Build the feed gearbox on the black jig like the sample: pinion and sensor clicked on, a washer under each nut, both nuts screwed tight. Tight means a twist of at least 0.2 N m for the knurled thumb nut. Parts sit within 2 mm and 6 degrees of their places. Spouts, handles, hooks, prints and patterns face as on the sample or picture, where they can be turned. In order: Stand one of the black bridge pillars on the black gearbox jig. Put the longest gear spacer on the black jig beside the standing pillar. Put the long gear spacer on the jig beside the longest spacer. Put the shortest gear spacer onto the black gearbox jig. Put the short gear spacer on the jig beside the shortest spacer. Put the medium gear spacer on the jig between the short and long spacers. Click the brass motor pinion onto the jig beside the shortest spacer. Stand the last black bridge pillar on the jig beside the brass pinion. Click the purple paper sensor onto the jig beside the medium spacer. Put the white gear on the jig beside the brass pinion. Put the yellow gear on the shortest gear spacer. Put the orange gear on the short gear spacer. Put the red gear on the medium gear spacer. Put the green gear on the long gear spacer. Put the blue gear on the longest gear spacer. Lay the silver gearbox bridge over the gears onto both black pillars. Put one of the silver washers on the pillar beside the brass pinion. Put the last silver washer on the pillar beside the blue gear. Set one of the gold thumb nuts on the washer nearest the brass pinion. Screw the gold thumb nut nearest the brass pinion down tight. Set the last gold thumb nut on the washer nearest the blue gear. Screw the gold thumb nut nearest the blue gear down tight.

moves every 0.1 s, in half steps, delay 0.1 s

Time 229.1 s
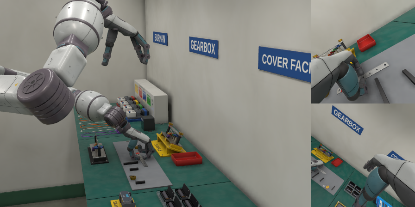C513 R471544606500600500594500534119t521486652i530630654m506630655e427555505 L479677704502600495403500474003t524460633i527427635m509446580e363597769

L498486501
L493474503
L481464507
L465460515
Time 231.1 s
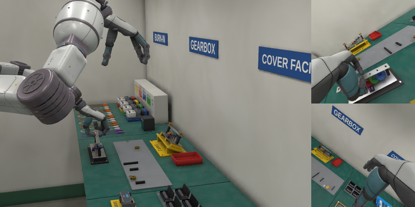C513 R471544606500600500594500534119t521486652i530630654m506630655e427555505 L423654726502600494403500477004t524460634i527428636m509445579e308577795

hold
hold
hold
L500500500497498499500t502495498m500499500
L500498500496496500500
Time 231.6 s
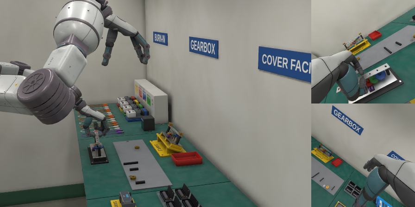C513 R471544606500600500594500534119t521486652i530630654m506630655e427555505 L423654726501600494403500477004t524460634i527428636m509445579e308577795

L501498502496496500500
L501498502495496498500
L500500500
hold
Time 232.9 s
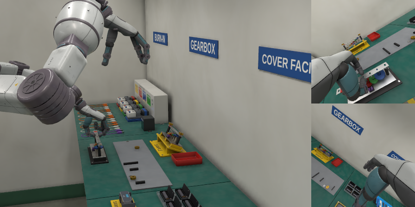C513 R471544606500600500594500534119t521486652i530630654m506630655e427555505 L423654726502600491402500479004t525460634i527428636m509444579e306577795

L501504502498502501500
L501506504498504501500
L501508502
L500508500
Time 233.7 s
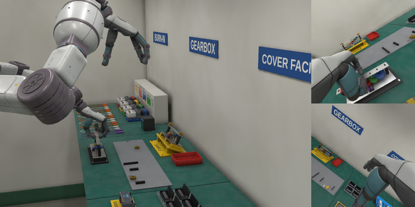C513 R471544606500600500594500534119t521486652i530630654m506630655e427555505 L423656727501600491402499481004t525460634i527428636m509444579e306578795

L500506500
L500506500
L500508500
L500508500
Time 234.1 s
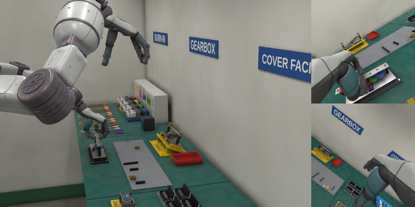C513 R471544606500600500594500534119t521486652i530630654m506630655e427555505 L423657727501600491402500481004t525460634i527428636m509444579e306578795

L500510500
L500512500
L500500500
hold
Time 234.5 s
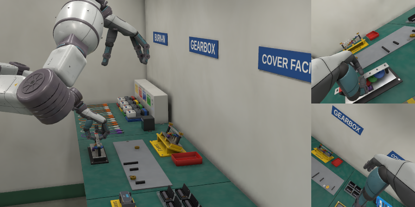C513 R471544606500600500594500534119t521486652i530630654m506630655e427555505 L423658727502600491402500481004t525460633i527428635m509444579e306579795

hold
hold
hold
hold
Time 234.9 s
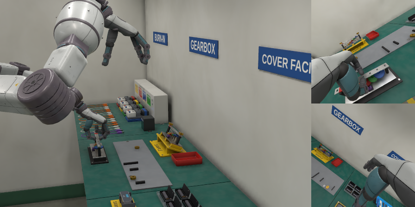C513 R471544606500600500594500534119t521486652i530630654m506630655e427555505 L423658727501600491402499481004t525460633i527428636m509444579e306579795

hold
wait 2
L500502500
L500504500
L500506500
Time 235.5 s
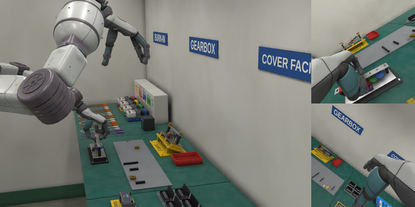C513 R471544606500600500594500534119t521486652i530630654m506630655e427555505 L423658727501600491402500481004t525460633i527428636m509444579e306579795

L498508501
L498510501
L500512500
L500512500
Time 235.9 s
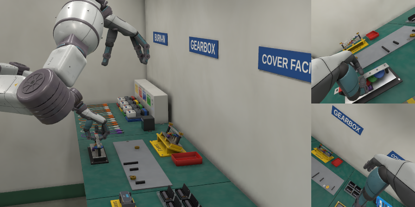C513 R471544606500600500594500534119t521486652i530630654m506630655e427555505 L423658726502600491402500481004t525460633i527428635m509444579e306579795

L501500502
hold
L500502500
Lt499495498
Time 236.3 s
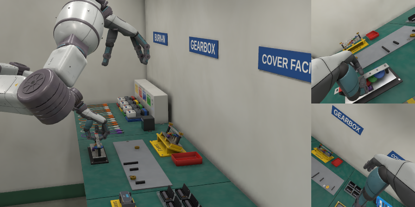C513 R471544606500600500594500534119t521486652i530630654m506630655e427555505 L423658727501600491402500481004t525460633i527428635m509444579e306579795

hold
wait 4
L500506500
L500510500
L498512501
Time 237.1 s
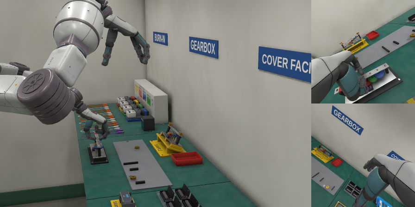C513 R471544606500600500594500534119t521486652i530630654m506630655e427555505 L423658726501600491402500481004t525460633i527428635m509444579e306579795

L498514501
hold
hold
L501502502
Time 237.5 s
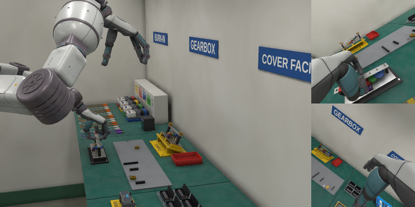C513 R471544606500600500594500534119t521486652i530630654m506630655e427555505 L423659726502600491402500481004t525460632i527428635m509444579e306579794

hold
Lt500496499
Li501504498m500501502
hold
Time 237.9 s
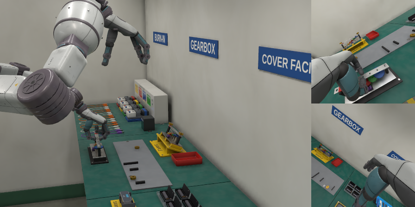C513 R471544606500600500594500534119t521486652i530630654m506630655e427555505 L423658726501600491402500481004t525460633i527428635m509444579e306579794

hold
L498502501t499496499m500500502
hold
L500504500
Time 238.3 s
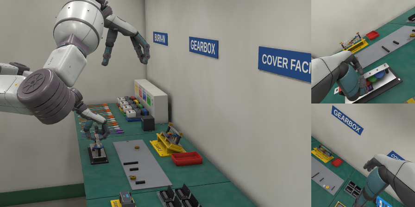C513 R471544606500600500594500534119t521486652i530630654m506630655e427555505 L423658726501600491402500481004t525460633i527428635m509445581e306579794

L500508500
L498510501t499495499i500505498m500500498
L498512501
L500514500
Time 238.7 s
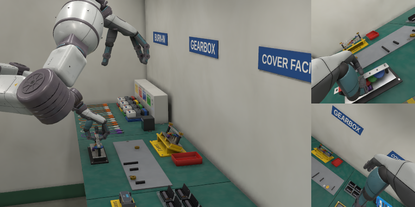C513 R471544606500600500594500534119t521486652i530630654m506630655e427555505 L423659726502600491402500481004t524460633i527428635m509445581e306579794

Lt500497499i501504498
L501500502i501504499m500500501
hold
L500502500
hold
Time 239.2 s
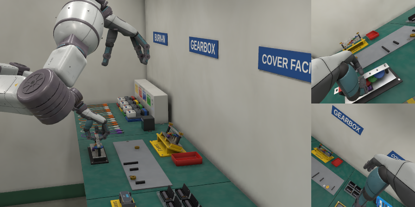C513 R471544606500600500594500534119t521486652i530630654m506630655e427555505 L423658726501600491402499481004t524461633i527428635m509445581e306579794

hold
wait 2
L498502501
L496502500500498500500
hold
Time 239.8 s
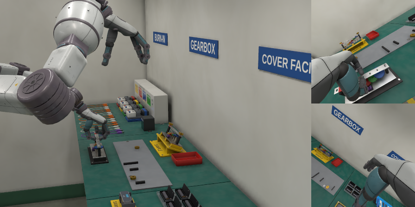C513 R471544606500600500594500534119t521486652i530630654m506630655e427555505 L423658726501600491402500481004t524461633i527428635m509445581e306579794

L497500499500498500500
Lt500495499i501504498
Lm500500499
hold
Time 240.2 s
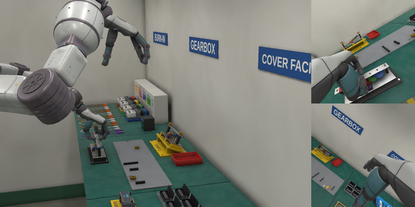C513 R471544606500600500594500534119t521486652i530630654m506630655e427555505 L423659726501600491402499479004t524460634i527428635m509445581e306580794

Lt500495498m500499498
hold
L500502500497500499500
L500504500495500498500
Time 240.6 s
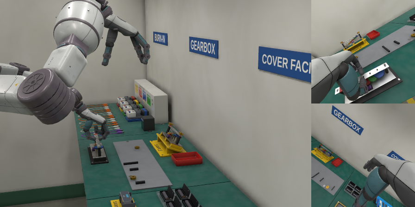C513 R471544606500600500594500534119t521486652i530630654m506630655e427555505 L423659726501600490402499479004t524460634i528428636m509444579e306580794

L500506500495500498500
L500506500496500500500
L500506500496500500500
L499506503
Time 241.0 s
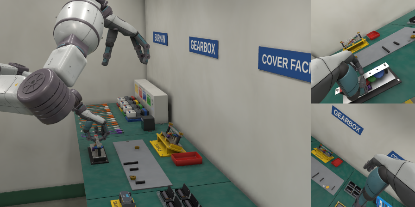C513 R471544606500600500594500534119t521486652i530630654m506630655e427555505 L423660726502599487402500479004t524460634i528428635m509444579e305580794

L498506501497502499500
hold
L500506500500500500500
hold
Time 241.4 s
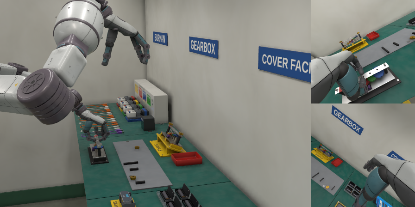C513 R471544606500600500594500534119t521486652i530630654m506630655e427555505 L423660726503599485402500480004t524460634i528428635m509444579e304580795

hold
Lt500497499i500503499
L498504501t500499500i500501500
Lt500501500i500499500
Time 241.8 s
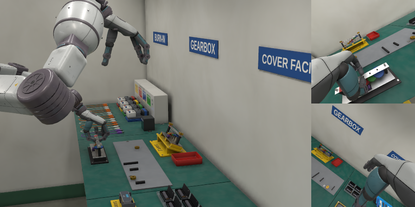C513 R471544606500600500594500534119t521486652i530630654m506630655e427555505 L423660726503599485402500479004t524460634i528428635m509444579e304580795

L500500500
L500492500t500502500i500499500
L501484504t500502500i500499500
L512478519500504500500t500504500i499494500m500501506
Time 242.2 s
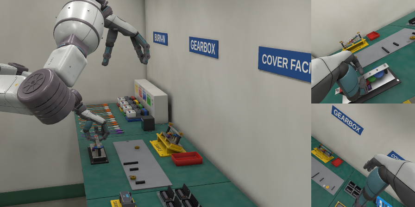C513 R471544606500600500594500534119t521486652i530630654m506630655e427555505 L423659726503599485402500479006t524461634i528427635m509444579e304580795

L527480537503510501500t500503500i499494500m500502509
L542492559503514501500t500501500m500502509
L554506574503518501500i499498500m500500507e515486501
L560516584504522500500m500500505e523488500
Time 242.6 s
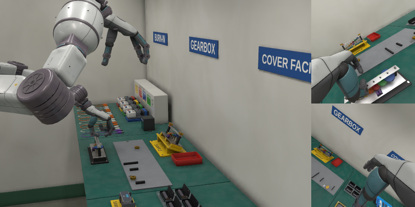C513 R471544606500600500594500534119t521486652i530630654m506630655e427555505 L429656736501599487401499487010t524464634i527421635m509446589e304577795

L561520586506524500500e533492498
L561524586506524500500
L561520586506524498500
L560522584504524499500
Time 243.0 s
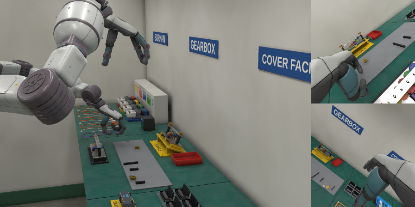C513 R471544606500600500594500534119t521486652i530630654m506630655e427555505 L442661755499600491400499505010t524464634i526420635m509446592e311576795

L558522583504524499500
L551516571506520498500
L541512557506514498500
L528506541504508499500
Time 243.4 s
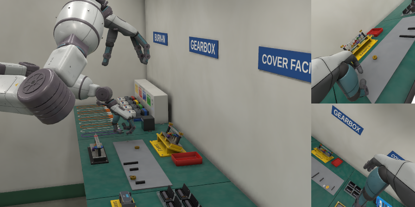C513 R471544606500600500594500534119t521486652i530630654m506630655e427555505 L454665772499600494402500520010t524464634i526420635m509446592e321578792

L518504525502506499500
L509500512e510496498
L503500503
hold
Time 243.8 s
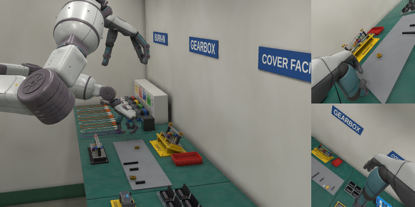C513 R471544606500600500594500534119t521486652i530630654m506630655e427555505 L458665777499600495403500524010t524464634i526420635m509446592e326580791

hold
L498514501t500499500i500501500
L496530501500498500500t500498499i500502499
L496544501t500499500i500501500
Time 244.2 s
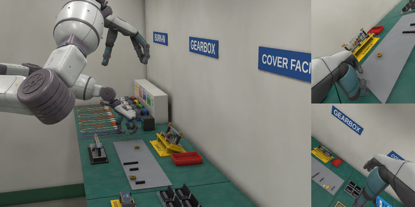C513 R471544606500600500594500534119t521486652i530630654m506630655e427555505 L457667777499600495403500524010t524463634i526421635m509446592e326580791

L498548501t500499499i500501499
L500542500t500497499i500503499m500500497
L500528500t499500500i500500501m500500501
L500512500t500501501i500499501
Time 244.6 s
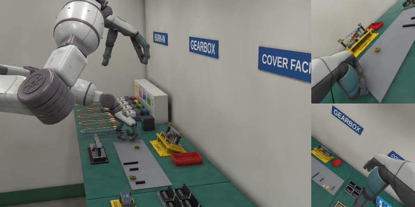C513 R471544606500600500594500534119t521486652i530630654m506630655e427555505 L457676777499600495403500523006t524461632i526423634m509446591e327584790

hold
hold
hold
Lt500498500i500502500
Lt500495500i500505500
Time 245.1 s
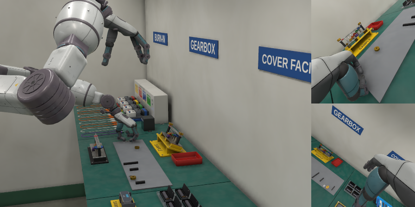C513 R471544606500600500594500534119t521486652i530630654m506630655e427555505 L457677777499600495403500523008t524462633i526422635m509446593e327585790

hold
Lt500496500i501505500
L500502500t500497500i501505500
Lt500497500i501505501
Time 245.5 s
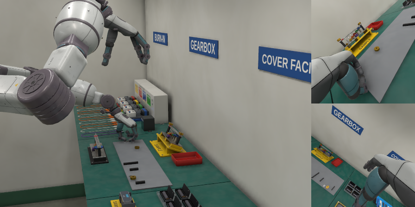C513 R471544606500600500594500534119t521486652i530630654m506630655e427555505 L457677777499600495403500523000t524457634i527427635m509446593e327585790

Lt500501499i500501499
Lt500498498i500502498m500500497
Lm500501496
Lt500496499i500503499m500501496
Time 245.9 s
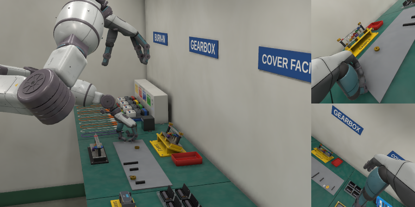C513 R471544606500600500594500534119t521486652i530630654m506630655e427555505 L457677777499600495403500523000t524458633i527428635m509446592e327585790

Lm500500496
Lm500500496
Lm500500496
L500500500t501497498m500500496
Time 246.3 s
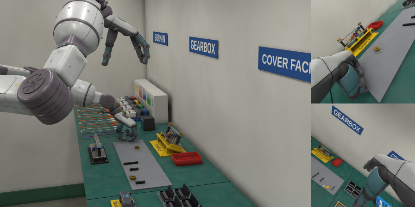C513 R471544606500600500594500534119t521486652i530630654m506630655e427555505 L457677777499600495403500523000t524457634i527428635m509447586e327585790

L500494500
L498486501t501496498i501504498m500499497
L495474498t500497499
L486464492502498499500t500498499i501503499m500499500
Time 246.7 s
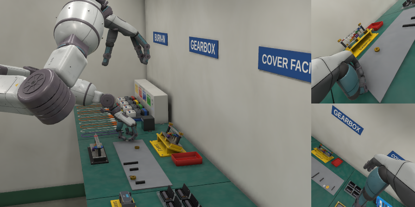C513 R471544606500600500594500534119t521486652i530630654m506630655e427555505 L457675777499600495403500523000t524457633i527428636m509446582e327585790

L472458483i500503499m500500502
L458456475
L442458466m500500502
L433460459498498501500e436468516
